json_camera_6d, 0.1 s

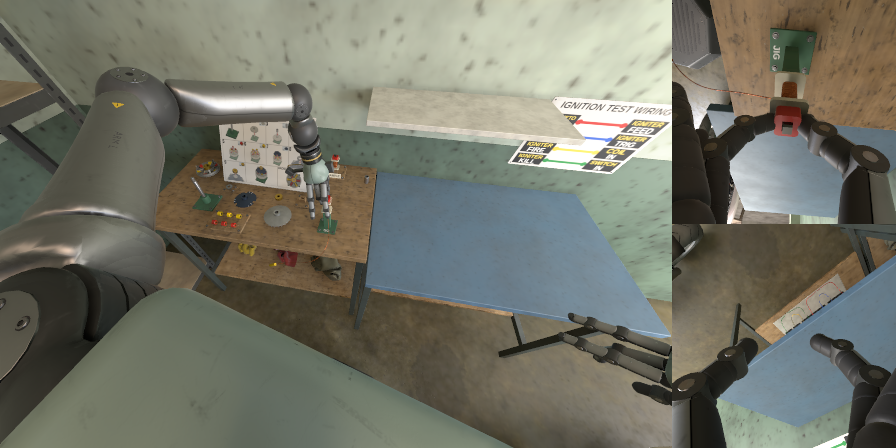R 503 260 390, 0 42 91, -71 -63 30, 46, tips 0 -32 145, 23 103 129, 0 31 147, -23 103 129. L -35 -89 748, 22 66 72, 19 -75 64, 14, tips 0 20 143, 23 -87 142, 0 -12 144, -23 -78 145. Base. Head 23 52. Camera 1519, 0 -62 -79
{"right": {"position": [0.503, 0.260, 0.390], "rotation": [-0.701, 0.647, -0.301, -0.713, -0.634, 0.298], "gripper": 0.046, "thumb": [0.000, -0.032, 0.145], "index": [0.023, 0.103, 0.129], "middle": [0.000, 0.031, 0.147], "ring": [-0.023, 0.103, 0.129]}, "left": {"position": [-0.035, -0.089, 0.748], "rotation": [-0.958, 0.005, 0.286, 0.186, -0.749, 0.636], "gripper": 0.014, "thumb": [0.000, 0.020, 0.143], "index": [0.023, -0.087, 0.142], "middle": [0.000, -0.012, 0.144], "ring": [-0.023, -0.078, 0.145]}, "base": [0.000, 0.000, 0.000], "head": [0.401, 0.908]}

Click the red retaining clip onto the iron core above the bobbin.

{"right": {"position": [0.503, 0.258, 0.391], "rotation": [-0.701, 0.646, -0.302, -0.714, -0.633, 0.301], "gripper": 0.046, "thumb": [0.000, -0.033, 0.145], "index": [0.023, 0.103, 0.129], "middle": [0.000, 0.031, 0.147], "ring": [-0.023, 0.103, 0.129]}, "left": {"position": [-0.039, -0.067, 0.765], "rotation": [-0.962, 0.000, 0.275, 0.187, -0.732, 0.656], "gripper": 0.000, "thumb": [0.000, -0.015, 0.124], "index": [0.023, -0.088, 0.140], "middle": [0.000, 0.034, 0.109], "ring": [-0.023, -0.077, 0.145]}, "base": [0.000, 0.000, 0.000], "head": [0.399, 0.908]}
